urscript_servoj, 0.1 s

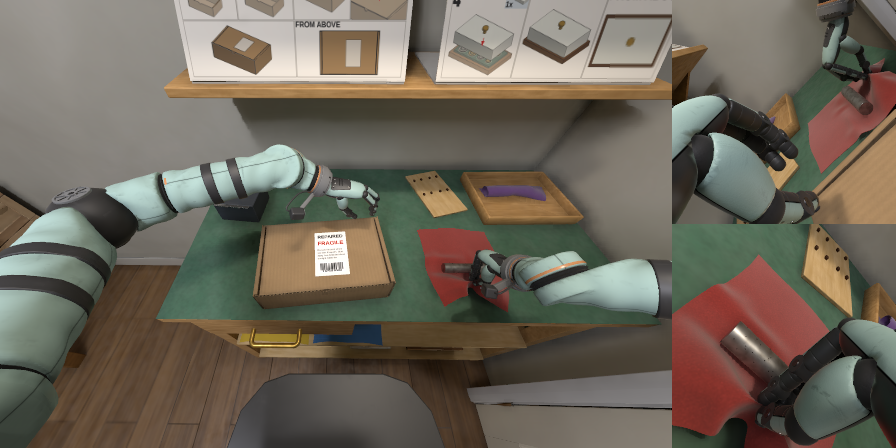R joints 78 97 -105 137 41 -56 108, 384 -329 40, -6 0 -100, 100 -6 -6, 0, tips 12 27 104, 18 36 103, 5 37 105. L joints 79 42 -69 92 126 -40 -33, 495 -62 144, 2 -39 -92, -3 92 -39, 29, tips 12 -19 104, 18 -60 105, 3 -60 105. Torso joints 221. Base. Head 0 43. Camera 154 -1 538, 62 0 -79, 0 -100 0
servoj([1.3658, 1.6955, -1.8360, 2.3947, 0.7147, -0.9776, 1.8779]) # right
rq_move(255) # right
set_thumb([0.012, 0.027, 0.104]) # right
set_index([0.018, 0.036, 0.103]) # right
set_middle([0.005, 0.037, 0.105]) # right
servoj([1.3772, 0.7256, -1.2077, 1.5989, 2.1966, -0.6969, -0.5697]) # left
rq_move(165) # left
set_thumb([0.012, -0.019, 0.104]) # left
set_index([0.018, -0.060, 0.105]) # left
set_middle([0.003, -0.060, 0.105]) # left
set_torso([0.221])
set_base([0.000, 0.000, 0.0000])
set_head([0.0009, 0.7508])

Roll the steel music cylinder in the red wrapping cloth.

servoj([1.4254, 1.6840, -1.8362, 2.3537, 0.8730, -0.9584, 1.7560]) # right
set_thumb([0.014, 0.046, 0.098]) # right
set_index([0.015, 0.026, 0.098]) # right
set_middle([0.004, 0.032, 0.101]) # right
rq_move(164) # left
set_thumb([0.013, -0.019, 0.104]) # left
set_index([0.018, -0.059, 0.105]) # left
set_base([0.000, 0.000, 0.0002])
set_head([-0.0014, 0.7497])
